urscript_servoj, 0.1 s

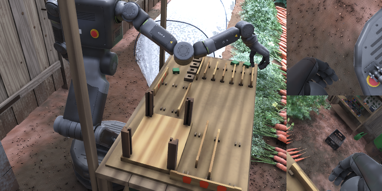R joints -34 58 77 70 40 -76 16, 116 -856 978, 0 1 -100, 28 -96 -1, 17, tips 15 31 124, 21 63 125, 4 63 125, -12 63 122, -27 65 109. L joints 22 20 -96 33 66 -25 27, 170 250 411, -65 5 -76, -76 8 65, 42, tips 15 -18 125, 21 -75 125, 4 -75 125, -12 -76 122, -27 -78 109. Torso joints 326. Base. Camera -1258 -754 1672, 77 29 -57, 35 -94 -1
servoj([-0.5879, 1.0146, 1.3462, 1.2178, 0.6931, -1.3332, 0.2803]) # right
rq_move(210) # right
set_thumb([0.015, 0.031, 0.124]) # right
set_index([0.021, 0.063, 0.125]) # right
set_middle([0.004, 0.063, 0.125]) # right
set_ring([-0.012, 0.063, 0.122]) # right
set_little([-0.027, 0.065, 0.109]) # right
servoj([0.3854, 0.3406, -1.6740, 0.5748, 1.1470, -0.4312, 0.4746]) # left
rq_move(144) # left
set_thumb([0.015, -0.018, 0.125]) # left
set_index([0.021, -0.075, 0.125]) # left
set_middle([0.004, -0.075, 0.125]) # left
set_ring([-0.012, -0.076, 0.122]) # left
set_little([-0.027, -0.078, 0.109]) # left
set_torso([0.326])
set_base([0.000, 0.000, 0.0000])

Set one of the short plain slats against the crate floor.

servoj([-0.5406, 0.9980, 1.2252, 1.2373, 0.6146, -1.3025, 0.4521]) # right
rq_move(211) # right
set_thumb([0.014, 0.031, 0.124]) # right
set_little([-0.027, 0.066, 0.109]) # right
rq_move(145) # left
set_thumb([0.015, -0.018, 0.124]) # left
set_little([-0.027, -0.077, 0.109]) # left
set_base([0.000, 0.000, 0.0001])
